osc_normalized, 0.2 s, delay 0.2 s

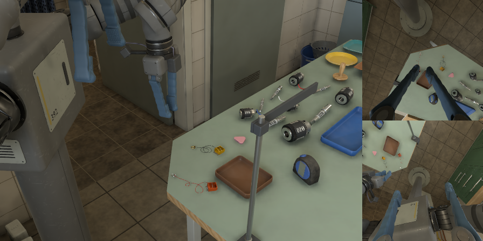R 290 -178 478, 0 0 -100, -12 -99 0, 124. L 361 53 220, 6 -4 -100, 37 93 -1, 19. Camera 491 -741 745, -10 81 -57, 99 10 -4

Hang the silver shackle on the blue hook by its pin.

[0.000, 0.000, 0.000, 0.000, 0.000, 0.000, -1.00, 0.030, -0.045, -0.298, -0.009, -0.022, -0.095, 0.72]
